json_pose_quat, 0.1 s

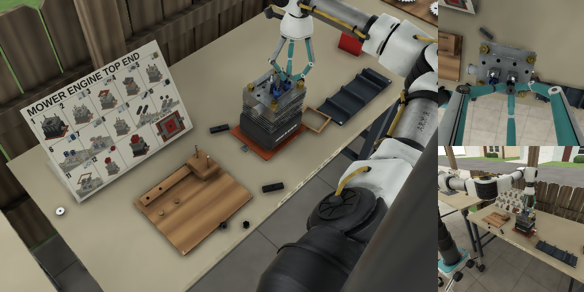R 414 -690 237, -1 0 -100, -42 -91 1, 18, tips 0 -16 198, 13 8 198, -12 8 197. Base. Camera 8 103 1024, 40 -48 -79, -77 -64 0
{"arm": {"position": [0.414, -0.690, 0.237], "rotation": [0.002, 0.976, -0.216, -0.005], "gripper": 0.018, "thumb": [0.000, -0.016, 0.198], "index": [0.013, 0.008, 0.198], "middle": [-0.012, 0.008, 0.197]}, "base": [0.000, 0.000, 0.000]}

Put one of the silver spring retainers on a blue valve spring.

{"arm": {"position": [0.414, -0.690, 0.232], "gripper": 0.003, "thumb": [0.000, -0.011, 0.196], "index": [0.005, 0.004, 0.195], "middle": [-0.004, 0.004, 0.194]}}
